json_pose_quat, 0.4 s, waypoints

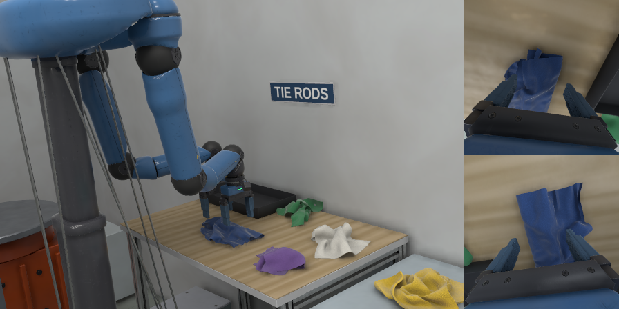R 434 -16 923, 0 0 -100, -100 1 0, 94. L 436 107 923, 0 0 -100, 100 -1 0, 94. Base. Camera -632 -1452 1544, 58 78 -22, 79 -61 -9
{"right": {"position": [0.434, -0.016, 0.923], "rotation": [0.000, 0.705, -0.709, 0.001], "gripper": 0.094}, "left": {"position": [0.436, 0.107, 0.923], "rotation": [0.000, -0.709, -0.705, 0.001], "gripper": 0.094}, "base": [0.000, 0.000, 0.000]}

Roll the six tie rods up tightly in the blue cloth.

{"right": {"position": [0.434, -0.019, 0.909]}, "left": {"position": [0.437, 0.099, 0.909], "rotation": [-0.001, -0.709, -0.705, 0.001]}}
